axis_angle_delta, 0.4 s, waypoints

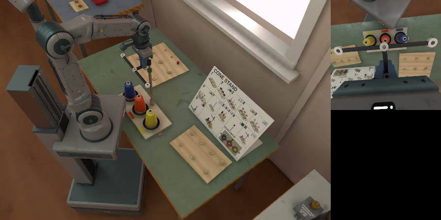R 285 241 361, -1 -1 -100, -61 80 0, 11. Base. Camera 444 -636 1236, -4 58 -82, 100 6 0

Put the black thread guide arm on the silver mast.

position: 0.0 0.0 -0.4; rotation: 0.66 -0.55 -0.50 0.9; gripper: 0.0
base: 0.0 0.0 0.0
